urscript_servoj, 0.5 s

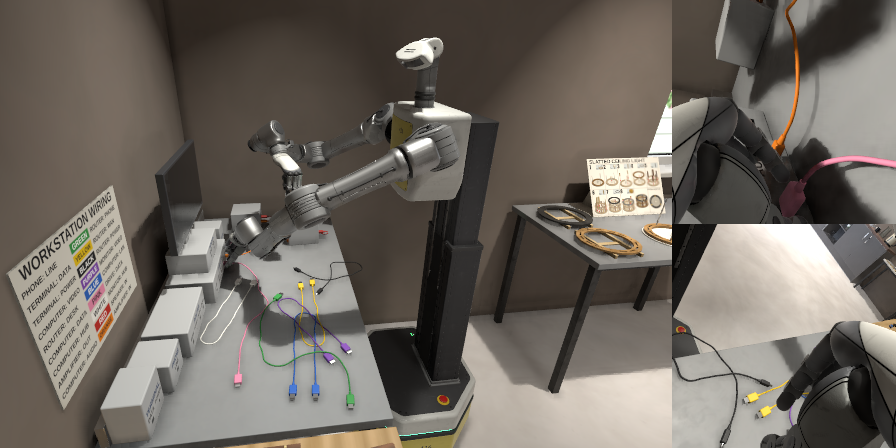R joints 45 42 -30 100 -83 97 110, 484 -122 282, 7 5 -100, -57 82 0, 12, tips 15 31 134, 16 71 135, 7 46 80, -11 43 71. L joints 69 19 -107 62 10 -5 35, 730 -79 37, 54 -1 -84, 0 100 -1, 19, tips 15 -26 134, 16 -76 135, 7 -48 78, -11 -43 70. Torso joints 788. Base. Camera 512 1211 776, -13 -90 -42, -99 14 1
servoj([0.7775, 0.7244, -0.5285, 1.7510, -1.4461, 1.6981, 1.9137]) # right
rq_move(225) # right
set_thumb([0.015, 0.031, 0.134]) # right
set_index([0.016, 0.071, 0.135]) # right
set_middle([0.007, 0.046, 0.080]) # right
set_ring([-0.011, 0.043, 0.071]) # right
servoj([1.2072, 0.3393, -1.8754, 1.0834, 0.1746, -0.0808, 0.6178]) # left
rq_move(207) # left
set_thumb([0.015, -0.026, 0.134]) # left
set_index([0.016, -0.076, 0.135]) # left
set_middle([0.007, -0.048, 0.078]) # left
set_ring([-0.011, -0.043, 0.070]) # left
set_torso([0.788])
set_base([0.000, 0.000, 0.0000])

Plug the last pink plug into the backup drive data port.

servoj([0.7772, 0.7244, -0.5285, 1.7520, -1.4464, 1.6978, 1.9144]) # right
set_thumb([0.015, 0.030, 0.134]) # right
set_index([0.017, 0.071, 0.135]) # right
set_middle([0.007, 0.047, 0.079]) # right
servoj([1.2656, 0.4079, -1.8883, 1.2395, 0.1844, -0.1629, 0.6609]) # left
rq_move(208) # left
set_thumb([0.014, -0.027, 0.134]) # left
set_middle([0.007, -0.047, 0.079]) # left
set_ring([-0.011, -0.043, 0.072]) # left
set_base([0.000, 0.000, 0.0001])
